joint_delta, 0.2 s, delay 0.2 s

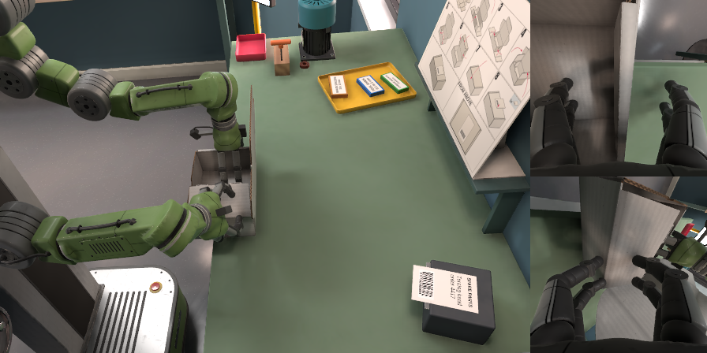R joints 7 -21 61 65 83 -112 -62, 517 -68 914, 24 70 -67, -24 71 66, 40, tips 19 -29 146, 18 27 147, -18 28 147, -18 -28 146. L joints -8 -11 66 45 40 -125 -39, 511 153 841, 1 7 -100, 0 100 7, 126, tips 19 74 147, 18 -73 147, -18 -72 147, -18 74 147. Torso joints 718. Base. Camera 654 -667 1633, -5 69 -72, 100 -1 -8

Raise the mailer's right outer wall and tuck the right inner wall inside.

R364467523569219546620503t500501500i500501501m500497500r500502500 L488505483497468508504490t500501500i500509503m500509503r500499500 T499 B500500500
